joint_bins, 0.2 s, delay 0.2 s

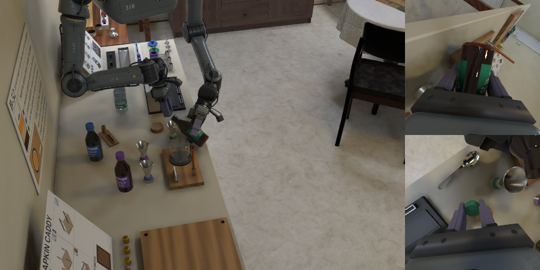R joints 13 23 -74 114 -61 -84 -92, 203 -5 73, 26 8 -96, 73 -66 15, 31. L joints -17 5 -12 91 -35 -10 -76, 394 2 64, 57 -71 -41, 54 -4 84, 62. Torso joints 698. Base. Camera 1696 -693 1251, -68 39 -62, 51 86 -3

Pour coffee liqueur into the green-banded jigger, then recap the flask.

128 128 128 128 128 128 128 55 128 128 128 128 128 128 128 110 128 128 128 128
